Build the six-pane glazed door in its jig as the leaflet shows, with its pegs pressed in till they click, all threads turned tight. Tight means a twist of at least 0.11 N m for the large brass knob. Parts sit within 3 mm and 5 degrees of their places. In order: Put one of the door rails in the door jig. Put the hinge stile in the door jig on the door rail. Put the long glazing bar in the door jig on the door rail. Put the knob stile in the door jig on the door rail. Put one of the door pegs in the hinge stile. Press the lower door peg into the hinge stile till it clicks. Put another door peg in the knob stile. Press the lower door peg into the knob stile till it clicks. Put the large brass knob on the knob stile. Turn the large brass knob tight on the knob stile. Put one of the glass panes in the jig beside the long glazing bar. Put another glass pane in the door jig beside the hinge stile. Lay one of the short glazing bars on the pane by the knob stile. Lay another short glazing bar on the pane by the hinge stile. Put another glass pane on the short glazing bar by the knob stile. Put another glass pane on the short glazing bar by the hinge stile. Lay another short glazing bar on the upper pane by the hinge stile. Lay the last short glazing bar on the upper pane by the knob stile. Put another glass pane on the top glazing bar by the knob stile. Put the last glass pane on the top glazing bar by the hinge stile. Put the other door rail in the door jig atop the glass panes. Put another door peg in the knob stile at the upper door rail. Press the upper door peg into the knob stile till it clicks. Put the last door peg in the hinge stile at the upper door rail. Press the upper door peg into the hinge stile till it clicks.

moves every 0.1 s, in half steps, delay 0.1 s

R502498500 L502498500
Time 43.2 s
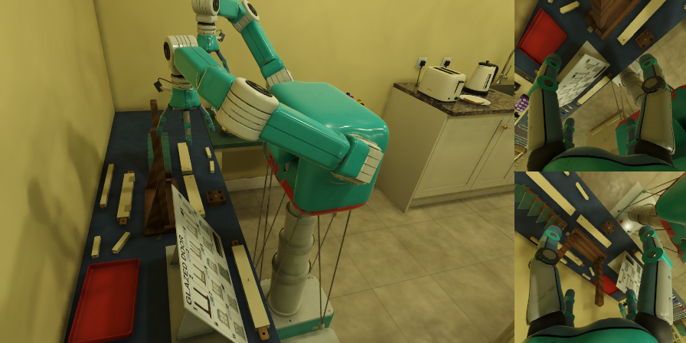C533 R466576517500600499529499404126t500427623i572500623m500572623r428500623e493539582 L461597443500600500472500596126t500573623i573500623m500427623r427500623e503555386

E490499
E466496
E433492
E400488
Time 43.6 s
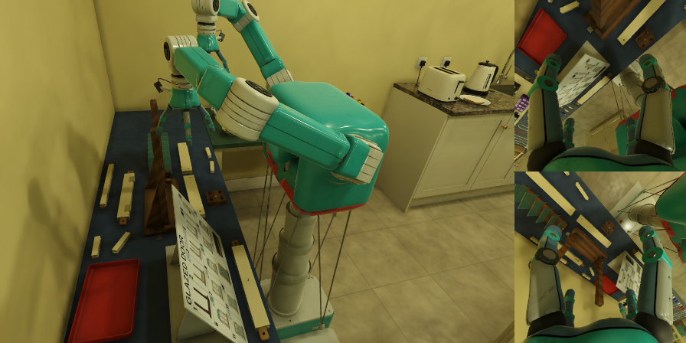C533 R466576517500600499529499404126t500427623i572500623m500572623r428500623e493539582 L461597443500600500472500596126t500573623i573500623m500427623r427500623e503555386

E378485
E369484
E377485
E400488
